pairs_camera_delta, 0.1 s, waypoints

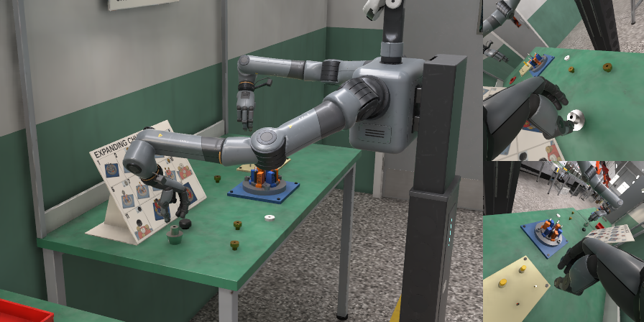R 28 -134 2517, 0 95 30, -12 30 -94, 17, tips 17 30 124, 25 63 125, 6 63 125, -13 40 66. L -195 157 1887, 0 95 31, -68 23 -70, 33, tips 17 -22 123, 26 -72 125, 6 -72 125, -13 -40 67. Base. Camera 813, 0 -95 -31

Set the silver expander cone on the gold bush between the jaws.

R: position x=+0 y=+0 z=+0 grip=+1 thumb thumb_x=+0 thumb_y=+0 thumb_z=+0 index index_x=+0 index_y=+0 index_z=+0 middle middle_x=+0 middle_y=+0 middle_z=+0 ring ring_x=+0 ring_y=+0 ring_z=+0 | L: position x=+0 y=+11 z=+5 rotation rx=-0.1 ry=+0.1 rz=+0.1 grip=-1 thumb thumb_x=+0 thumb_y=+0 thumb_z=+0 index index_x=+0 index_y=+0 index_z=+0 middle middle_x=+0 middle_y=+1 middle_z=+0 ring ring_x=+0 ring_y=+0 ring_z=+0
